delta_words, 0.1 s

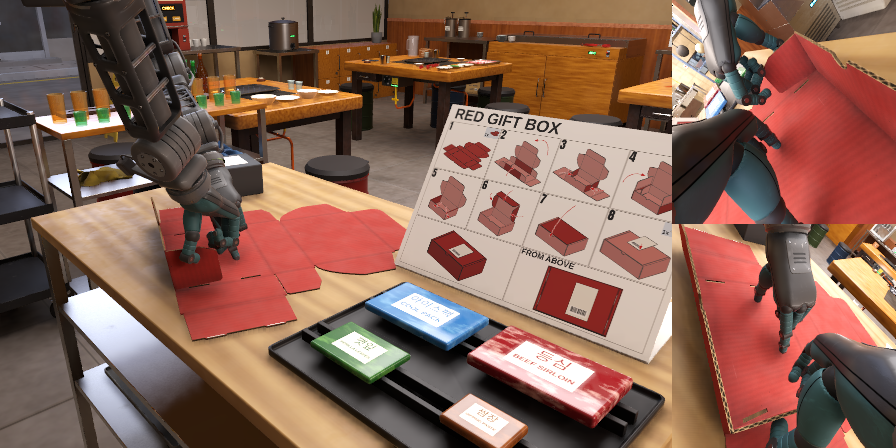R -212 397 844, -7 99 -13, 47 14 87, 29, tips 16 17 107, 16 77 108, 6 44 74, -10 41 66. L -208 429 988, 18 98 7, -41 1 91, 71, tips 15 13 122, 16 -103 124, 6 -44 74, -10 -40 66. Base. Camera 1262, 0 37 93, 100 1 0

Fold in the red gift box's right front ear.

R left 6 down 1 away 14 tipnear 1 ccw 4 tipleft 1 close 1t500501500i501500500m500500500r500500500 L left 4 down 12 away 6 tipaway 1 close 15t504494501i503511503m500500500r500500500 B500500500
